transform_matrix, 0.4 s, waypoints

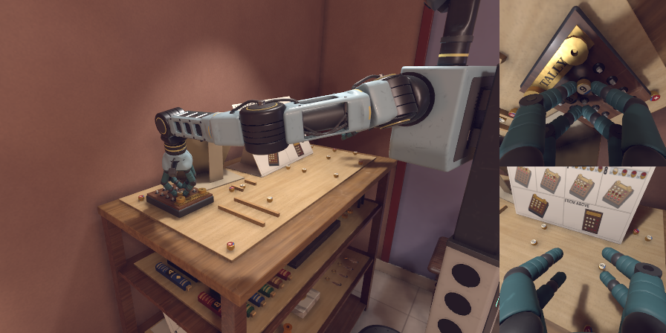R 481 -192 150, 65 46 -61, 58 -82 0, 48, tips 19 -32 131, 19 32 131, -19 32 131, -19 -31 131. L 527 526 62, 21 -13 -97, 56 83 1, 15, tips 19 17 130, 19 -14 130, -19 -7 130, -19 5 130. Base. Camera -259 856 418, 75 -57 -33, -60 -80 0
right matrix: 0.494 0.578 0.650 0.481 0.353 -0.816 0.458 -0.192 0.795 0.003 -0.607 0.150; gripper: 0.048; thumb: 0.019 -0.032 0.131; index: 0.019 0.032 0.131; middle: -0.019 0.032 0.131; ring: -0.019 -0.031 0.131
left matrix: -0.802 0.560 0.206 0.527 0.544 0.828 -0.133 0.526 -0.245 0.006 -0.969 0.062; gripper: 0.015; thumb: 0.019 0.017 0.130; index: 0.019 -0.014 0.130; middle: -0.019 -0.007 0.130; ring: -0.019 0.005 0.130
base: 0.000 0.000 0.000

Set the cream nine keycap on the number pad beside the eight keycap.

right matrix: 0.494 0.578 0.650 0.481 0.352 -0.816 0.458 -0.192 0.795 0.003 -0.607 0.150; ring: -0.019 -0.032 0.131
left matrix: -0.802 0.560 0.207 0.527 0.544 0.828 -0.134 0.526 -0.246 0.005 -0.969 0.069; gripper: 0.032; thumb: 0.019 0.026 0.130; index: 0.019 -0.022 0.131; middle: -0.019 -0.021 0.130; ring: -0.019 0.021 0.131
